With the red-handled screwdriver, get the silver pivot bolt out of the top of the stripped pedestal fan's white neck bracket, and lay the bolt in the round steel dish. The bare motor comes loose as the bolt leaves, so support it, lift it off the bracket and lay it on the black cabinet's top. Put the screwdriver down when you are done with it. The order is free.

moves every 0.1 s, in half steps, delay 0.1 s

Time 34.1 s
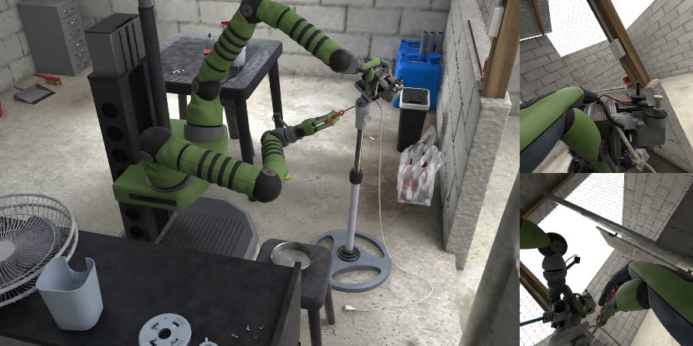C534 R559712657586475545537468412013t507531647i523553642m506565644e496724562 L603693676538588529436547440084t515508643i523405643m506414643e488624696

Lt505469502i498516502
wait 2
R496498499
R496496497
R498496500
R502496502
R505498505
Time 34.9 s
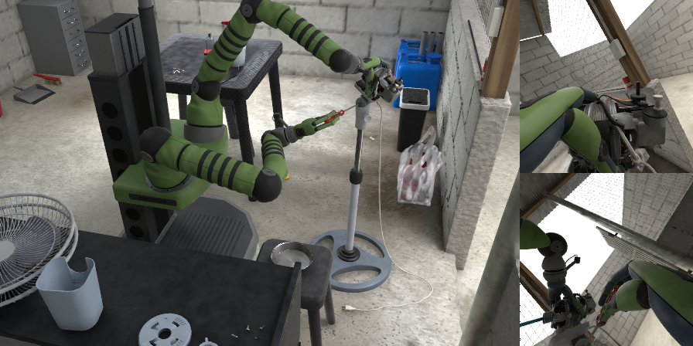C534 R559712657586475545537468412013t507531647i523553642m506565644e496724562 L603693676538588529436547440084t515508643i523404643m506414643e488624696

R505498505
Rt505530495i499494497m500477488
hold
hold
hold
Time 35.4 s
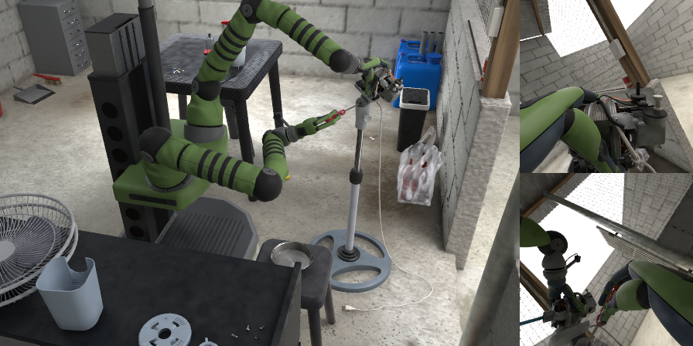C534 R560712657586475545537469412014t507531646i523553642m507566644e496724563 L603693676538588529436547440084t515508643i523404643m506414643e488624696

hold
R500498502497498495500
R501500504489498490500
R501502504479498482500
R500504502470500473500
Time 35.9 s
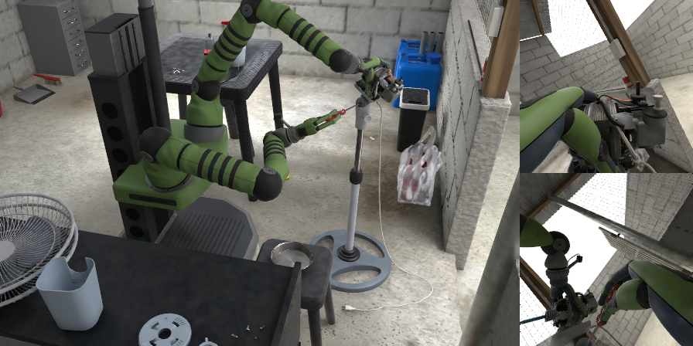C534 R560712658584473547535462414013t507532646i523553642m507567644e496722563 L603693676538588529436547440084t515508643i523404643m506414643e488624696

R498506500459500465500t506528497i499494498
R500506500454500458500
R500508498450498455500
R503506496450498455500
R503506496452500458500
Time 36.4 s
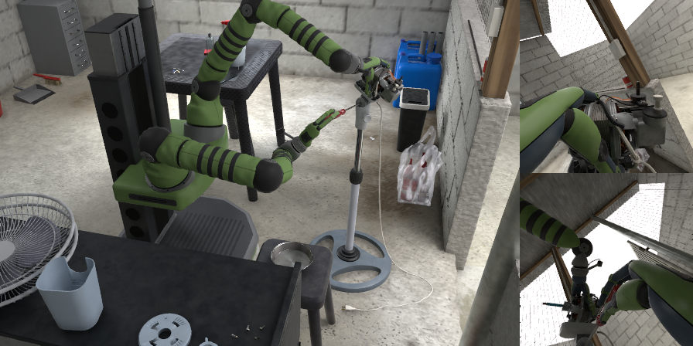C534 R560713658575467557518428433013t507532646i523553642m507566644e497711561 L603693676538588529436547440084t515508643i523404643m506414643e488624696

R502502498459500463500
R500502498474500475500
Rt507529496m498476487
hold
hold
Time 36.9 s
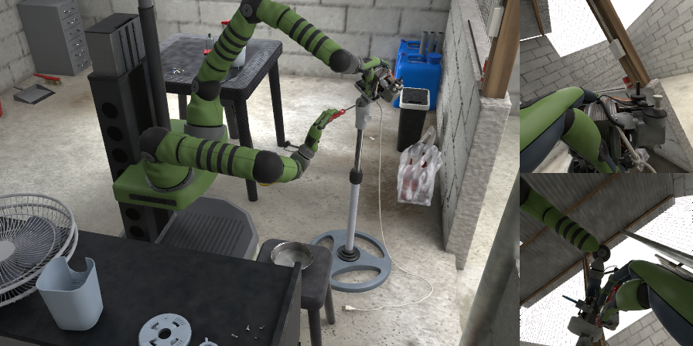C534 R560714658569466563505414449013t508531647i523553642m506566644e497706561 L603693676538588529436547440084t515508643i523404643m506414643e488624696

R500498500489500490500
R500500498475500478500
R503502496459500463500
R505502495449500453500
R505502493446498449500t504529496i498496499
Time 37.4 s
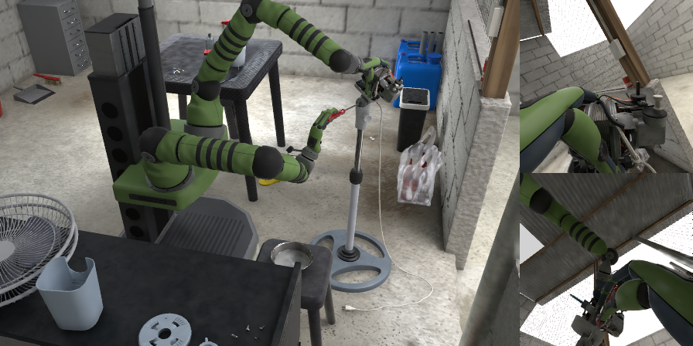C534 R560715658563467570488406467013t509531647i523552642m505566644e497699561 L603693676538588529436547440084t515508643i523404643m506414643e488624696

R505500495447498451500
R503500496463500466500
R500498498481500483500 Lt503468502
Rt503529496i499494498
hold
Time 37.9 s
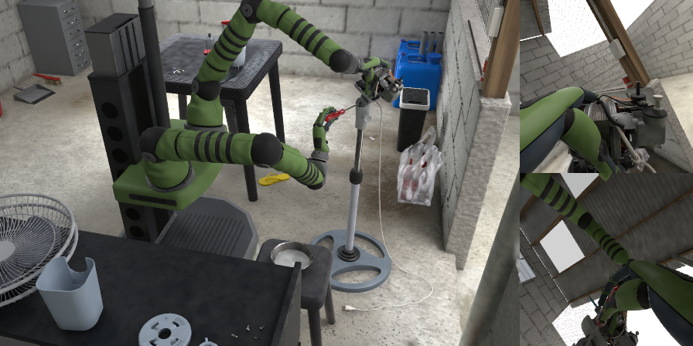C534 R560716657556472578467406491013t509531647i523553643m505566644e496691563 L603693676538588529436547440084t515508643i523404643m506414643e488624696

hold
R500498500488500488500t502529495i499496498
R502498498474500475500
R505496495454500456500
R505496493438500443500
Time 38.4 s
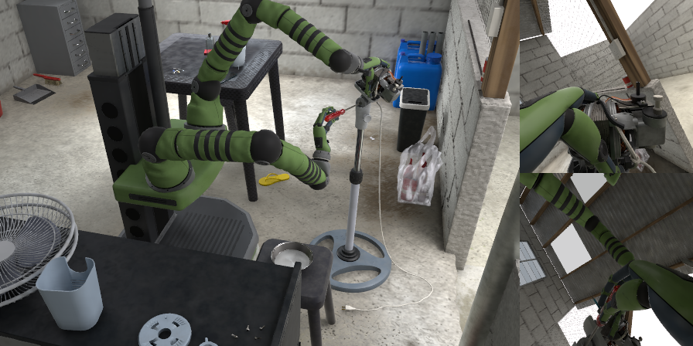C534 R561716657553476581456410503013t507532646i523552642m505566644e495687563 L603693676538588529436547440084t515508643i523404643m506414643e488624696

R508494491424498431500
R508492489417500426500
R508490489412500421500
R508488491414500421500
R505486493422498431500
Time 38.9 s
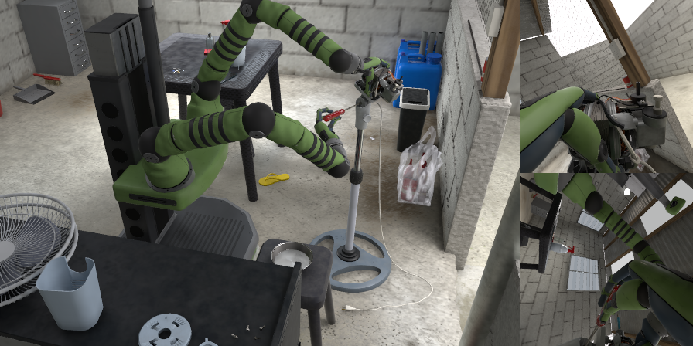C534 R562717656547502588418464544013t507532646i523552642m505566644e489663570 L603693676538588529436547440084t515508643i523404643m506414643e488624696

R503488494438500445500
R501490496463500468500
R498494500482500485500
R498498500
hold
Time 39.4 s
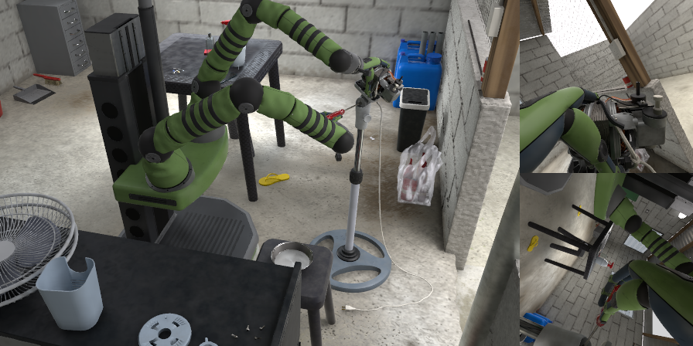C534 R563716654549515586413499550012t507532646i523552642m505566644e483651574 L603693676538588529436547440084t515508643i523404643m506414643e488624696

hold
hold
hold
R498498502
hold
R497498504t502528496i499498499m500475487
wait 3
R498496500488498488500
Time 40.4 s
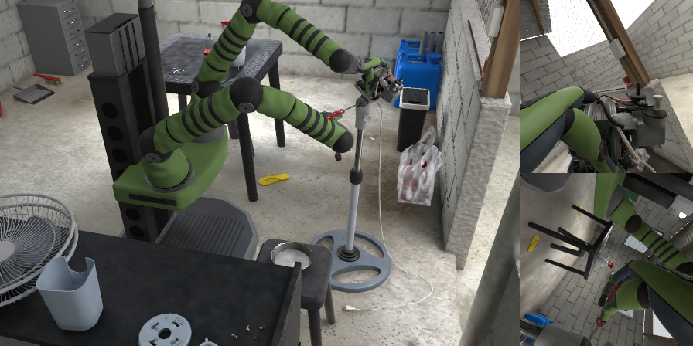C534 R563716655549515586413499550013t507532646i522552642m505566644e483651574 L603693676538588529436547440084t515508643i523404643m506414643e488624696

R498494500472498475500
R498488500456498460500
R498486500444500448500 Lt505468502i499516501
R498484502427500436500
R495484503415500425500
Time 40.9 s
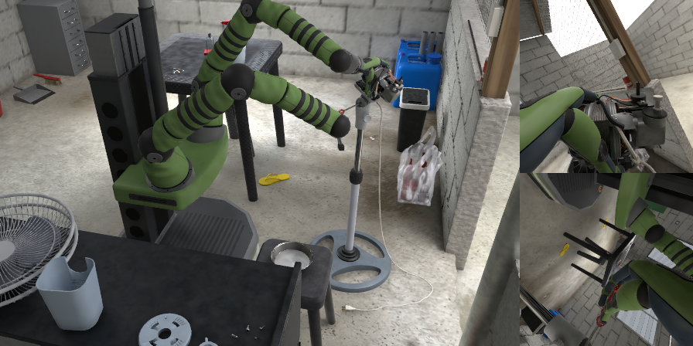C534 R564715654555527579419540543013t506532646i522552642m505566644e474638581 L603693676538588529436547440083t515508643i523405643m506414643e488624696

R495482505408500420500
R493484505410500420500
R493486505422500431500
R493488505438500445500
R495492503450500457500e453470563
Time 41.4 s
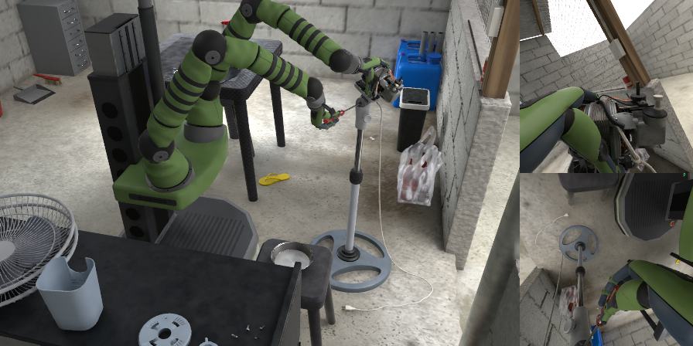C534 R564713654573533559457590502013t506532646i522552642m505567644e455621596 L603693676537588529436547440083t515508643i523405643m506414643e488625696

R495494505455500462500
R493496505455500462500
R493496507455500462500
R493496507456500460500
R493496505456502460500
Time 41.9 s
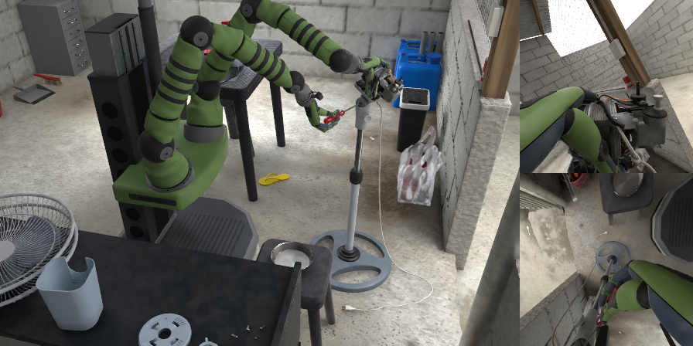C534 R563712655582529549485594471012t506532646i522552642m505567644e445617616 L603693676537588529436547440083t515508643i523405643m506414643e488625696

R493496505456502460500
R493496505459502463500
R495498503463502468500
R495498503470502473500e464540610
R494498501475502478500
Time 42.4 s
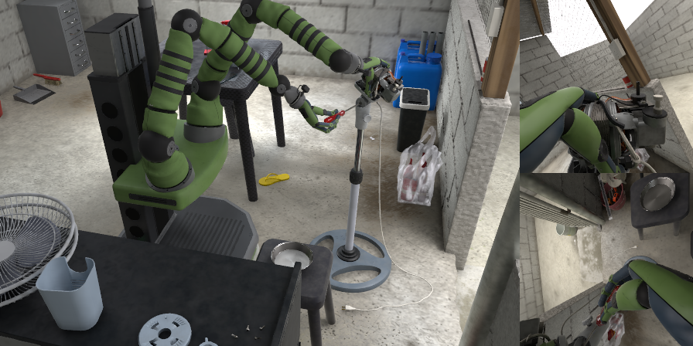C534 R563711656589519542508583445012t506532646i522552642m505567644e434623645 L603693676537588529436547440083t515508643i523405643m506414643e489625696

R489498494
R486498488
R483498483
R483498481503500505500
R488500484517500517500
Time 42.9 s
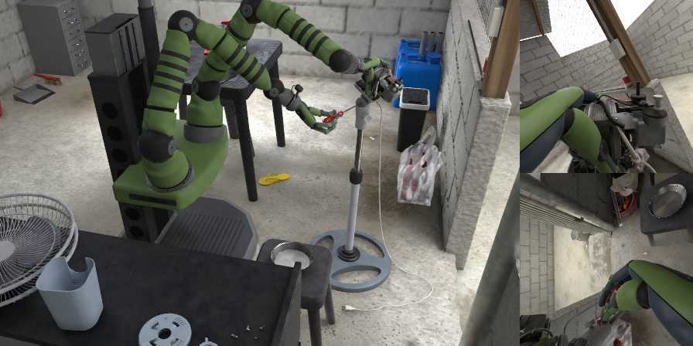C534 R560711653590517541512579440012t506532646i522552642m505567644e431624649 L603693676537588529436547440083t515508643i523405643m506414643e488625696

R496500487535500532500
R502498490551500545500
R504496490558500552500
R504496490562500557500e565486338
R506498491564498557500t505528496i500499500e567504361
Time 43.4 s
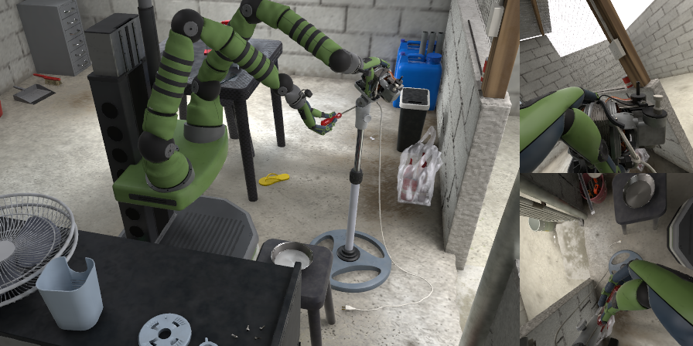C534 R560712651583529548484594471012t506532646i522552642m505567644e441616618 L603693676538588529436547440083t515508643i523405643m506414643e488625696

R505500493565498559500e570518384
R505502493573498563500e579532399
R505504495582498572500e593548412
R505506495591498578500
R505510495594498582500
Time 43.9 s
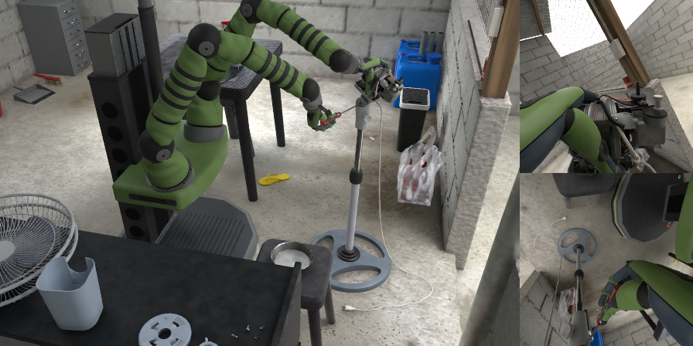C534 R560714651569535564444581515012t506532646i523552642m505567644e454620600 L603693676538588529436547440083t515508643i523405643m506414643e488625696

R501512494596498582500
R498514498598498585500
R498514500598498585500
R495514503598500585500
R493512505596500582500
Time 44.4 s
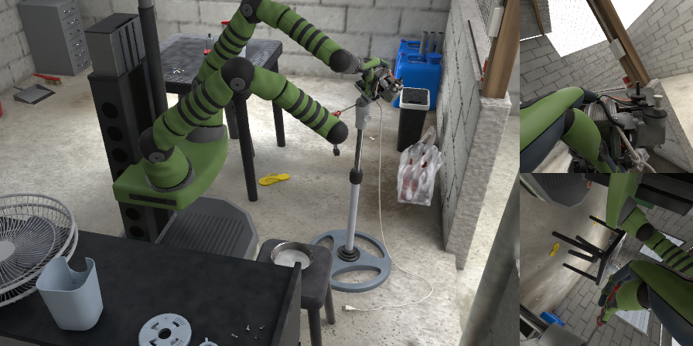C534 R560716652549517586413498550012t506532646i523552642m505567644e482646583 L603693676538588529436547440083t515508643i523405643m506414643e488624696

R491512507598500583500
R491510509598500583500
R488508510598500585500
R488504510596500584500
R488502512596500584500
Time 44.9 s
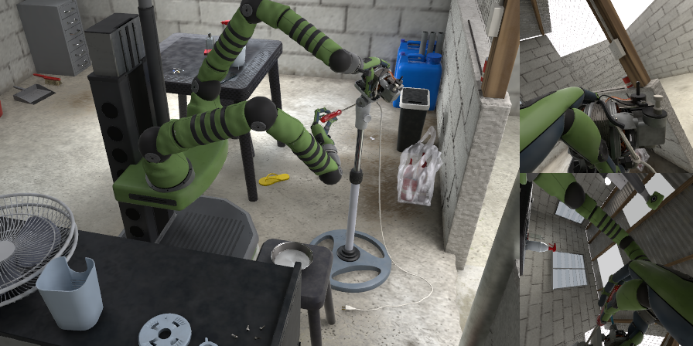C534 R558716654549484586442421519012t506532646i523552642m505567644e494672573 L603693676538588529436547440083t515508643i523405643m506414643e488624696

R488498512596502584500
R486496512596502584500
R486492510594502582500
R488490510594500582500
R491486509594500582500
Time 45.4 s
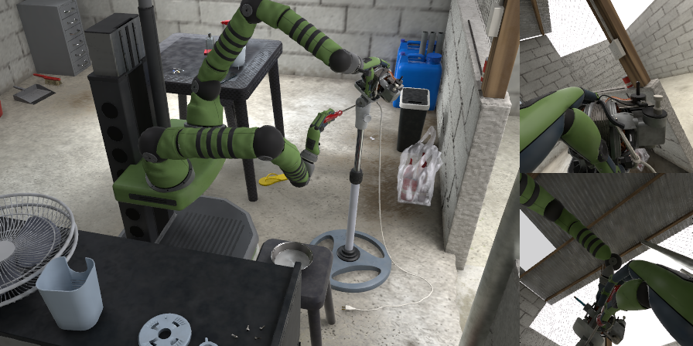C534 R557714655567466566500411454012t506532646i523552642m505567644e498692567 L603693676537588529436547440083t515508643i523405643m506414643e488624696

R493484507594500582500
R493486505587502577500e499592482 Le501502496
R493488503571500564500e493604481
R498490502550500545500e489604480 L496492497
R502492502527500523500e490580486
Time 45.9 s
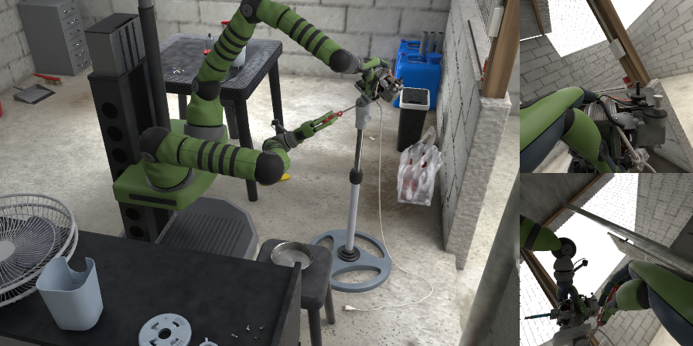C534 R557712655585474546536464414012t506532646i523552642m505567644e497713562 L603693676537588529436547440083t515508643i523405643m506414643e488624696

R503494505e493556495
R503498505t505528496e496534501 Lt503468502
Re496526499
R500498502
hold
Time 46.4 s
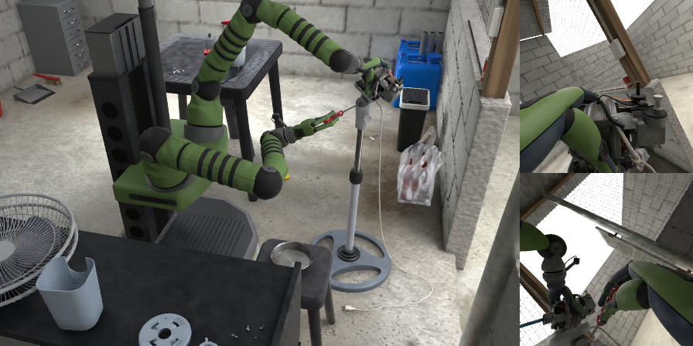C534 R558712656586475545537469412012t507532646i523552642m505567644e496721562 L603693676537588529436547440083t515508643i523405643m506414643e488625696

hold
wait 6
R504498501
R508498503500498500500
R509498506
R505498507
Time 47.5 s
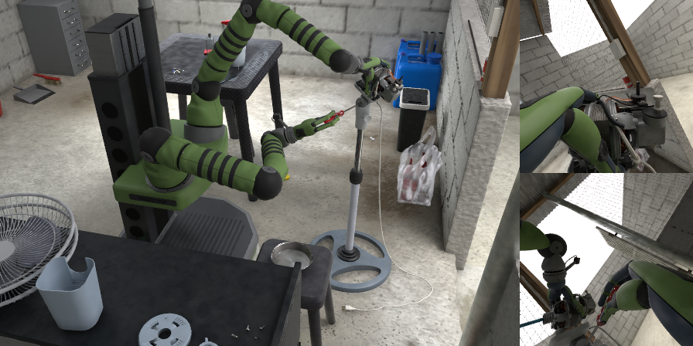C534 R559712656585475546537469413012t507532646i523552642m505567644e496721562 L603693676537588529436547440083t515508643i523405643m506414643e488625696

R503498507
R503498507
hold
hold
hold
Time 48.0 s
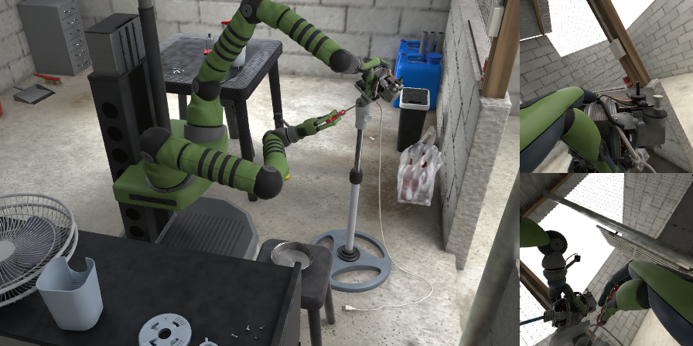C534 R560712658585475546538469413012t507532646i523552642m505567644e497721563 L603693676538588529436547440083t515508643i523405643m506414643e488625696

R500496502
R502498502498500500500
R502498502494500497500
R500500502489500492500
R500502502481500483500
R500504500470500471500
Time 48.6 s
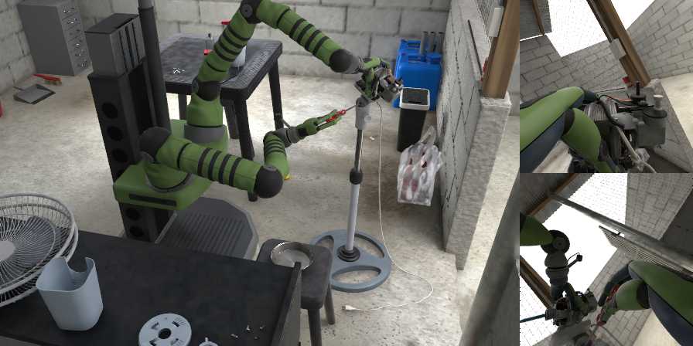C534 R560712658584474547536463415012t507532646i523552642m505567644e497719563 L603693676537588529436547440083t515508643i523405643m506414643e488625696

R502506500456500458500e500462490
R502506498442500448500e493470479
R505510497427500436500
R507512495415500423500
R507510493408500416500
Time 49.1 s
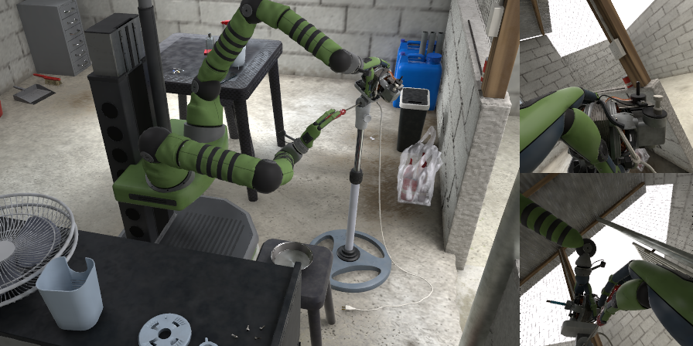C534 R560714658572466561511420442012t507532646i523552642m505567644e496710560 L603693676537588529436547440083t515508643i523405643m506414643e488624696

R507508493404498416500
R509506491404500416500
R512502490404500416500
R512500490405498414500
R512496490405498414500i499496499
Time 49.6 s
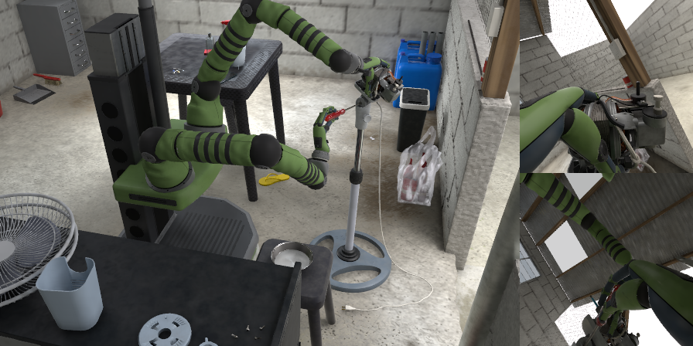C534 R561716657553478582453412506013t510532647i523553643m504567643e495687562 L603693676538588529436547440083t515508643i523405643m506414643e488624696

R510494489403498413500
R510490489402500415500
R509486491402500415500t501527496i499498499
R507484493404500416500
R505482495404500416500
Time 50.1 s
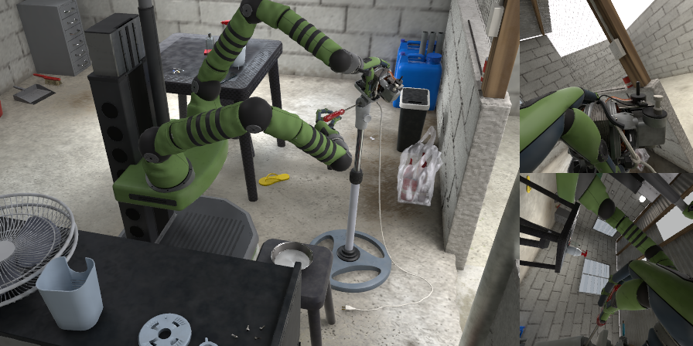C534 R563717655548508587415479549012t508532646i523552642m505567643e487658570 L603693676537588529436547440083t515508643i523405643m506414643e488624696

R505480497404500416500
R502480500402500415500
R500480502402500415500
R497480504402500415500
R495482505404500416500
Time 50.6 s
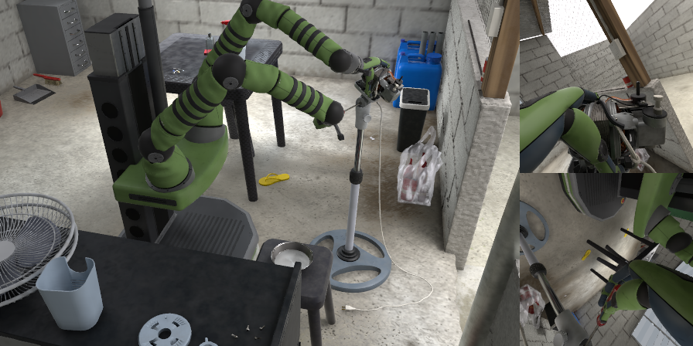C534 R564715654562531572430564532012t508533646i522552642m505567643e467631584 L603693676537588529436547440083t515508643i523405643m506414643e488625696

R495484507415500425500
R493486507427500436500
R493488507436500445500t501527496
R492492509443502450500
R492494509449502455500
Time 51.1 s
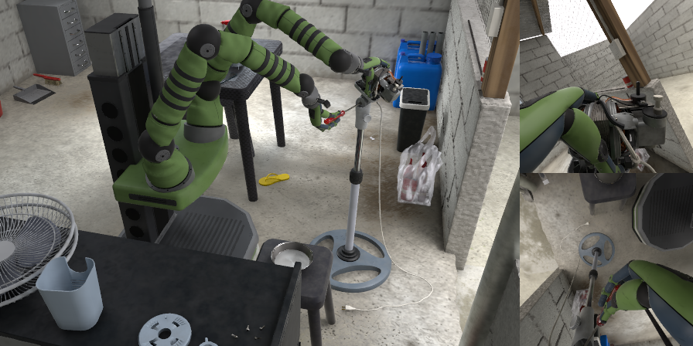C534 R564713654577532556468594490012t507533646i522552642m505567644e453620598 L603693676537588529436547440083t515508643i523405643m506414643e488625696

R493494507452502458500
R495496507454500460500
R495494507454500460500
R495496507456502460500
R495496505459502463500
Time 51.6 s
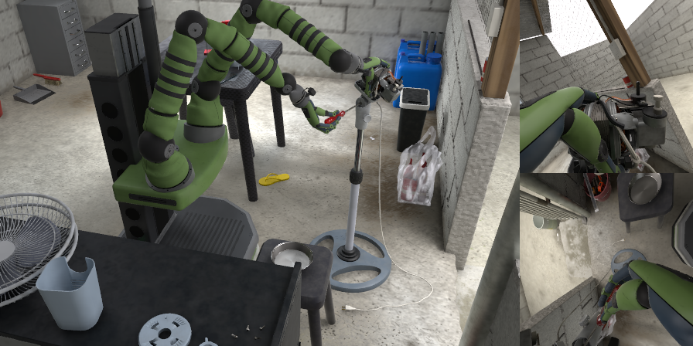C534 R563711655586523545500589455012t506533646i522552642m505567644e439619632 L603693676537588529436547440083t515508643i523405643m506414643e488625696

R495496505465502468500e459542625
R494496501473502477500
R489498494484502487500
R484498487
R479498480498500498500
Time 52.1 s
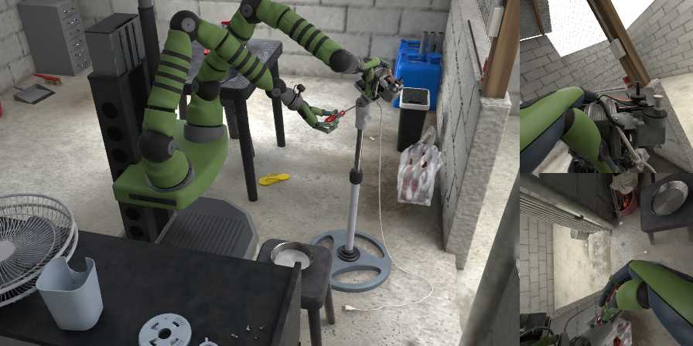C534 R562711655590516541513579440012t506533646i522552642m505567644e433624649 L603693676537588529436547440083t515508643i523405643m506414643e488625696

R483498483509500508500
R490498486523500520500
R498498488541500537500
R502498490553500547500
R506498491560500554500t505526496
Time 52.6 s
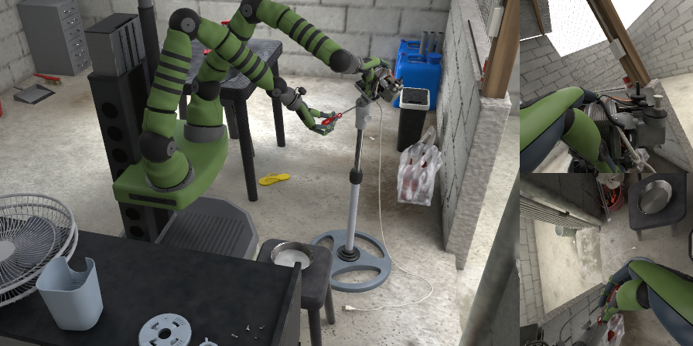C534 R560712652587524544498590457012t505533646i522551642m505567644e437617630 L603693676538588529436547440083t515508643i523405643m506414643e488625696

R506498491562500557500 Lt504467502i499514502m499520493
R506498491564498557500
R503498492566498557500
R503502492573498563500
R505504495582498572500
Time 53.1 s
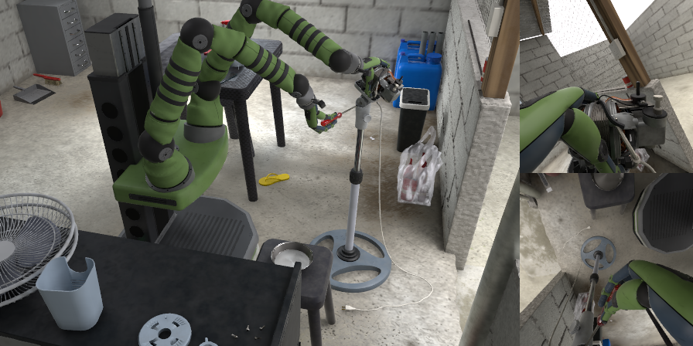C534 R561713651574534558457590502012t506533646i522552642m505567644e451619602 L603693676538588529436547440084t515508643i523404643m505414643e488624696

R505508495590498580500
R505510495596498582500
R501512496596498582500
R498512498596498582500
R496514501596498582500
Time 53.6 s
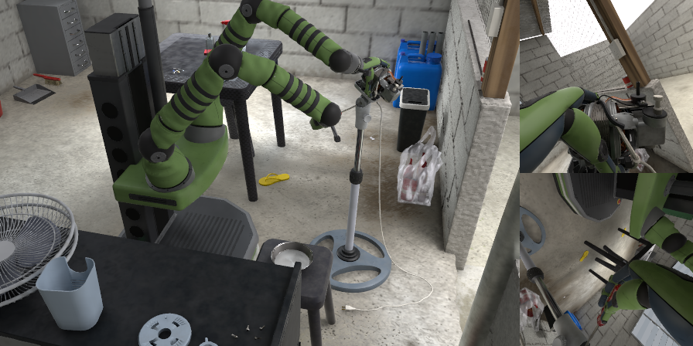C534 R560715652554526580417531547012t506533646i522552642m505567644e474636586 L603693676538588529436547440084t515508643i523404643m505414643e488624696

R495514503598500583500
R493514505598500583500
R491512507598500585500
R491508509598500585500
R488506510596500584500
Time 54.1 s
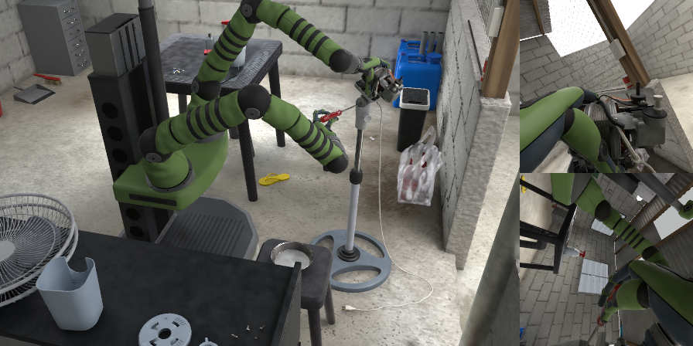C534 R559716653547496588426444537012t506533646i522552642m505567644e491663575 L603693676538588529436547440084t515508643i523404643m505414643e488624696

R488504510596500582500
R486502512596502582500
R488500512596502584500
R488496512596502584500
R488492510596500584500 L496490497
